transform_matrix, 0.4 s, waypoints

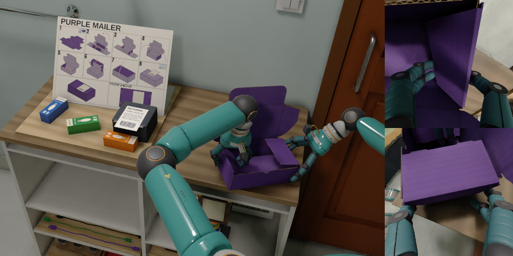R 641 -12 31, -9 71 -70, 99 12 -1, 114, tips 0 -69 147, 12 75 146, -12 49 146. L 614 180 52, 13 7 -99, -20 98 5, 54, tips 0 36 145, 12 -35 147, -12 -35 147. Base. Camera -350 329 995, 76 -2 -64, 0 -100 4
right matrix: -0.078 0.993 -0.092 0.641 0.691 0.121 0.713 -0.012 0.719 -0.008 -0.695 0.031; gripper: 0.114; thumb: 0.000 -0.069 0.147; index: 0.012 0.075 0.146; middle: -0.012 0.049 0.146
left matrix: -0.971 -0.203 0.129 0.614 -0.194 0.978 0.075 0.180 -0.142 0.047 -0.989 0.052; gripper: 0.054; thumb: 0.000 0.036 0.145; index: 0.012 -0.035 0.147; middle: -0.012 -0.035 0.147
base: 0.000 0.000 0.000

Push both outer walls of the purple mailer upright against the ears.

right matrix: -0.072 0.994 -0.084 0.643 0.692 0.110 0.714 -0.012 0.719 -0.007 -0.695 0.030; gripper: 0.099; thumb: 0.000 -0.064 0.149; index: 0.012 0.067 0.149
left matrix: -0.973 -0.190 0.130 0.617 -0.182 0.981 0.073 0.178 -0.142 0.048 -0.989 0.052; gripper: 0.050; thumb: 0.000 0.032 0.145; middle: -0.012 -0.034 0.146
